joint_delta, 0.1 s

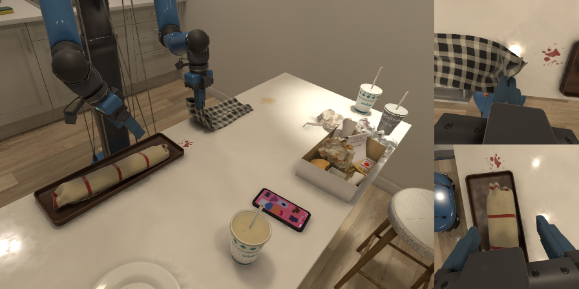R joints 19 28 86 31 -110 -100, 602 -279 1075, 18 46 -87, 98 2 21, 94. L joints -22 24 89 -2 -104 19, 566 33 1021, 15 -2 -99, -2 -100 1, 2. Torso joints 808. Base. Camera 1208 -597 1560, -51 59 -63, 71 70 9

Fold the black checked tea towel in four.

L501497503503504500498 B500500500
